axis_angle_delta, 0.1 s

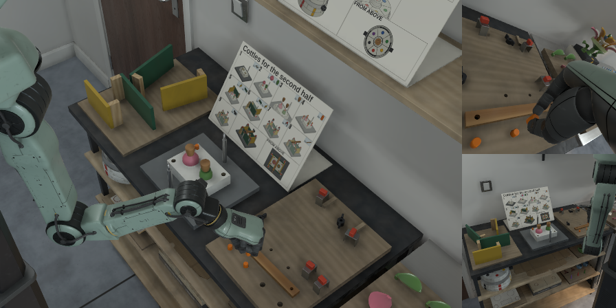R 390 -374 111, 4 -7 -100, 62 -78 8, 1, tips 19 42 149, 21 70 150, 8 54 76, -14 52 68. Camera -315 -942 1434, 51 46 -73, 67 -75 0

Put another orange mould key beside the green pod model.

position: 1.3 4.7 0.0; rotation: 0.08 0.00 1.00 9.0; gripper: 0.0; thumb: 0.0 0.8 -0.3; index: 0.1 -0.9 -0.3; middle: 0.0 -0.1 0.0; ring: 0.0 0.0 0.0
